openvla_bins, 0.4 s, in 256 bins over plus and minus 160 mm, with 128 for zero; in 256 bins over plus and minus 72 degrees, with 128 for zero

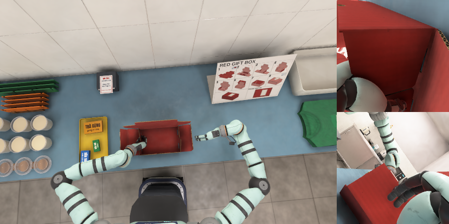R 181 143 1089, -60 18 78, -77 12 -62, 44, tips 13 11 104, 18 67 105, 3 67 105. L -163 156 1158, -12 -49 86, -99 10 -8, 0, tips 13 -34 104, 18 -44 105, 4 -43 106. Base. Camera 1990, 0 -21 -98

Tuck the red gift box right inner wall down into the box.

92 132 139 127 124 128 140 128 128 128 128 128 128 128 128 128 128 128 128 128 128 128 0 128 126 126 128 130 126 128 130 127 128 128 128
